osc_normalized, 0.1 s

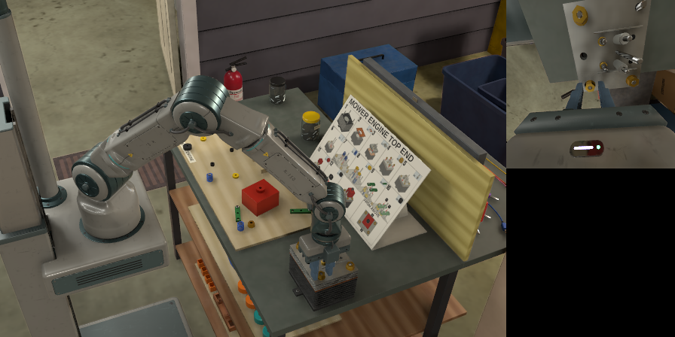R 491 -332 836, 0 0 -100, 100 -1 0, 28. Base. Camera -26 -1170 1926, 29 73 -62, 93 -38 0

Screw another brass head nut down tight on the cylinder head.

[0.000, 0.002, 0.002, -0.001, 0.001, 0.326, 0.49, 0.000, 0.000, 0.000]
